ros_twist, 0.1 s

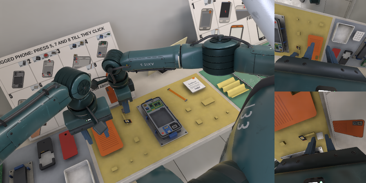R 541 87 844, 0 0 -100, 99 -16 0, 31. L 410 223 932, 0 0 -100, 9 100 0, 39. Base. Camera 39 223 1422, 66 -26 -70, -47 -87 -13

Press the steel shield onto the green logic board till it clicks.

right_twist: {linear: {x: -0.005, y: 0.001, z: -0.004}, angular: {x: 0.00, y: 0.00, z: 0.00}}
right_gripper: {position: 0.031}
left_twist: {linear: {x: 0.000, y: 0.000, z: 0.000}, angular: {x: 0.00, y: 0.00, z: 0.00}}
left_gripper: {position: 0.039}
cmd_vel: {linear: {x: 0.000, y: 0.000}, angular: {z: 0.00}}
